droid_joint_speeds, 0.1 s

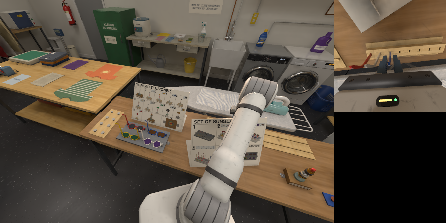R joints 48 55 75 1 49 -14, 508 -487 935, 2 -1 -100, 56 83 0, 16. Torso joints 601. Base. Head -13 44. Camera 4 131 1637, 70 -16 -69, -22 -97 0

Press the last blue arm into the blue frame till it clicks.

[0.00, 0.00, 0.01, 0.00, -0.02, 0.00, 0.85, 0.000, 0.000, 0.000, 0.00, 0.00, 0.00]
